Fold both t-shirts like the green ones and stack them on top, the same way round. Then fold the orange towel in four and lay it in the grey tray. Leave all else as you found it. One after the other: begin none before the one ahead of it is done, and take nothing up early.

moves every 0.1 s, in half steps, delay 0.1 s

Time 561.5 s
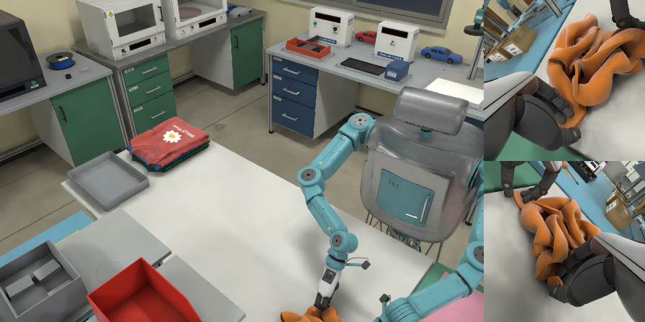C537 R561796447499600499436499423011t515535625i521562625m504560626e557740538 L574796405499600500598501519015t515470624i521440625m504441625e662734437

Rt500505500i500495500m500494500 Lt500496501i500505500m500504501
R498510500t500506499i500495500m500494499 L500508498i500506500m500504501
Rt500508499i500494500m500493499 L500508498t500495500i500506500m500505500
R498510500t500507499i500499500m500493499 L498508498t499493499i500506499m500506499
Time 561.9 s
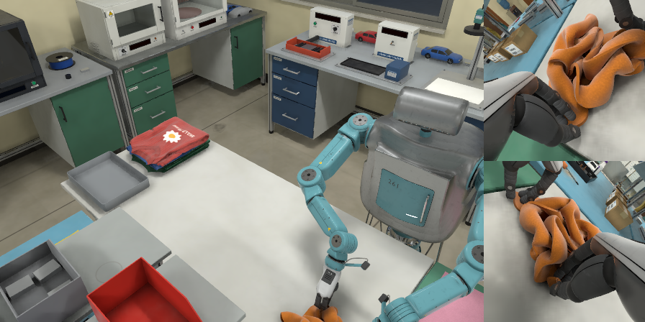C537 R560795447499600499436499423004t516537625i521558626m504555626e557740537 L574796405499600500598501519007t516468625i521446626m504445626e661734438

Rt500504499m500493499 Lt499492499i500506498m500506499
Rt501516495i500490497m500494497 Li500505499m500505500
Rt502527488i499483493m500491494 Lt500494499m500504500
Rt504536482i498477490m501488492 Lt500492498m500501499
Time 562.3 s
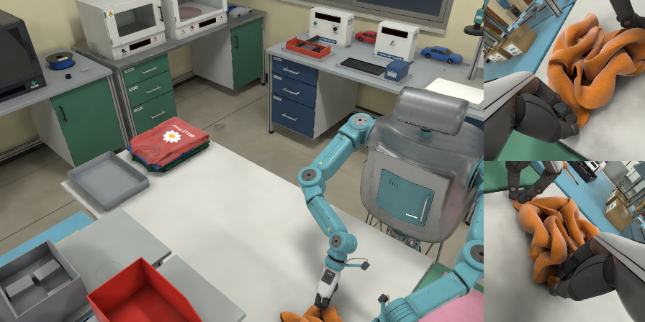C537 R560795447499600499436499423002t516538626i521556626m504553627e557740537 L573796405500600500598500519000t515463625i521451625m504451625e660734438

Lt502480493i498510496m500505497
Ri498479490 Lt503469487i497517492m501509495
Rt503535483 Lt504468484i498519490m501511494
hold
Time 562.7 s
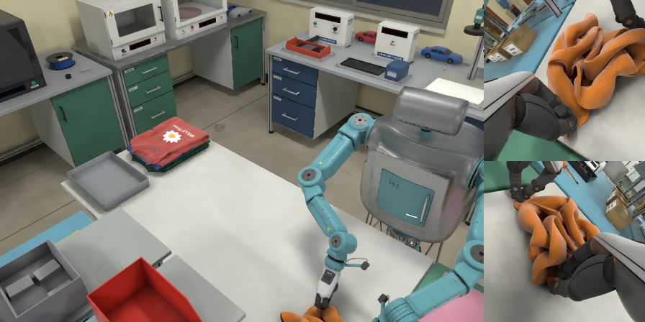C537 R560795447499600499436499423000t516539625i521554626m505554626e557740537 L573796405500600500598500519000t514457624i521453625m505451625e660734438

Li497519490
L500508500t505473486
hold
R500504502 L500504500500500500500
R497490504500498502500 L502488502500498502500
R497472504495496503500 L502470502499496506500
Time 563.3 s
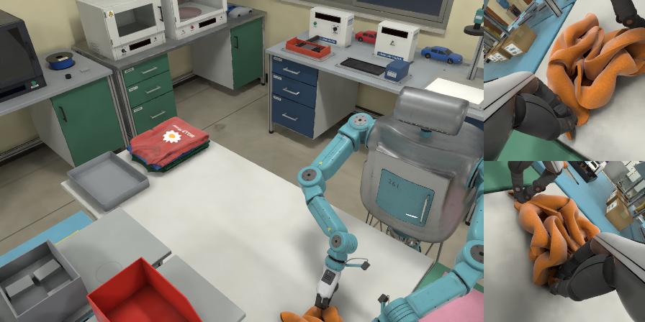C537 R560795447500600499436499423000t516539625i520554625m505554626e557740537 L573796405500600500598500519000t514456623i521452625m505452625e660734438

R495456505493496505500 L501454504498496510500
R492446509493494507500 L501446508498496512500
R490442511491494507500 L500442510498496512500
R488442514489492506500 L500442512498494514500
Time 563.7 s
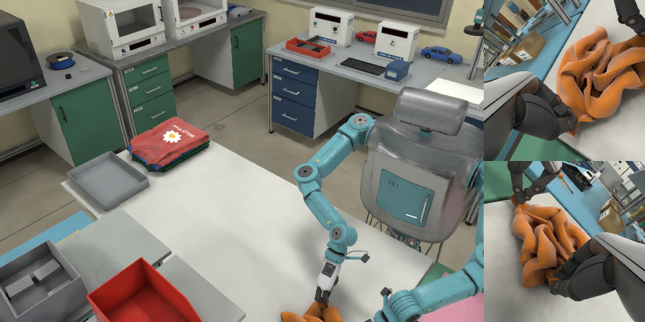C537 R559787448496600495439493421000t516539625i520554625m505554626e554738540 L573788406494600498597507522000t514455623i522452625m505452625e667731434

R483442518489492508500e468474533 L499440516496494514500
R478442523489490508500 L500442522496494514500e535476485
R474446526489490508500 L502442527495494515500e533476485
R469450527489492506500 L503448531498496514500e532482489
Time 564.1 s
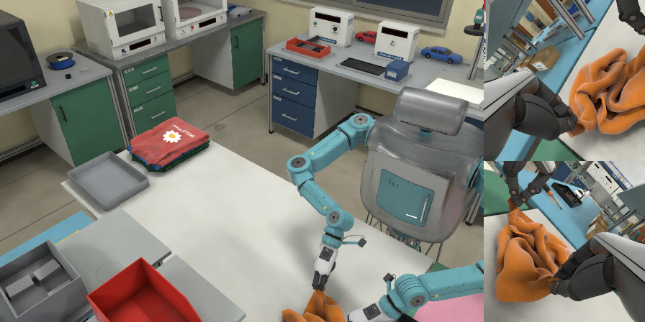C537 R555774451491599486445483418000t516539625i520554625m505554626e547733547 L573775409484599495595517526000t514455623i522452625m505452625e675726430

R467456529489492506500 L503454531498496512500
R469460527489492506500 L503458529498496512500
R472466526491494507500 L504466527498496510500
R476474521493494505500 L500474522499496508500
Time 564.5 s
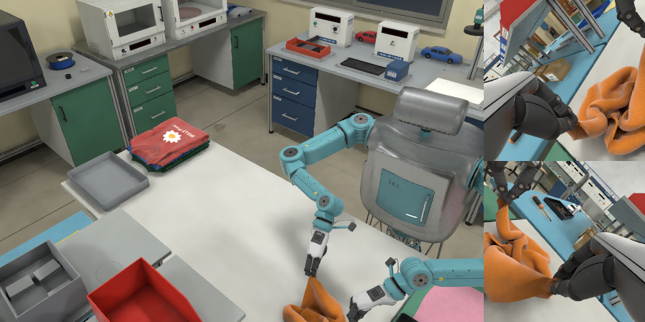C537 R548764457487596477451473417000t516539625i520554625m505554626e541730558 L573764415474596492592527528000t514455623i522452625m505451625e681723428

R486488512 L500488512
L499498504500500502500m500511494
hold
hold
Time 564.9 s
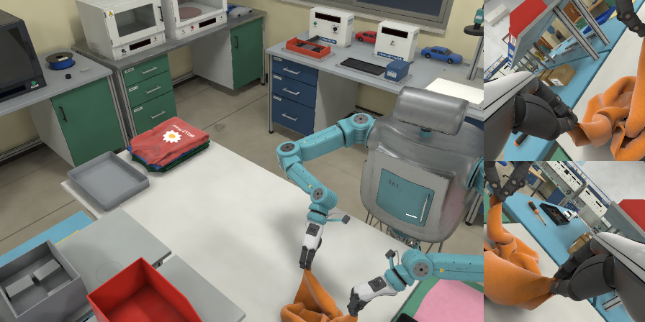C537 R545761460485595473454470417000t516539625i520554625m505554626e539729563 L573761419471595491591531529000t514455623i522452625m505452625e682723428

hold
Lt506473486
Li497519490
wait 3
R497486508498500502500 L501488504498500502500
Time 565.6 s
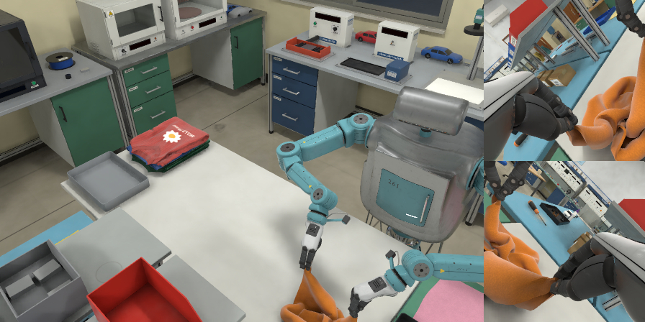C537 R545761460485595473454470417000t516539625i520554625m505554626e539729562 L573761418471595491590531529000t512455623i521454624m503452625e682723428

R492472513495498503500 L503474509497498506500
R489464518493498505500 L504462511497498508500
R489462520491496505500 L502460512497498508500
R486456522489496504500 L502458512496498510500
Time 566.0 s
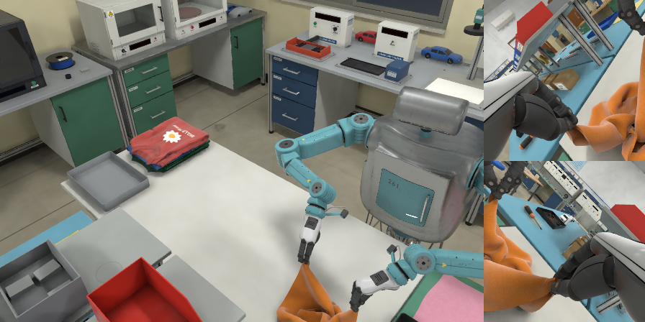C537 R543755462483594470456465417000t516539625i520554625m505554626e538727566 L574755420467594489589535529000t512455623i521454624m503452625e684723428

R484452524489496504500 L504452515496498512500
R486450526491496505500e490478537 L506448515496498512500e513484496
R486446526489496504500e492476539 L505446517496498512500
R485442528489496506500e494478539 L505444517496498512500
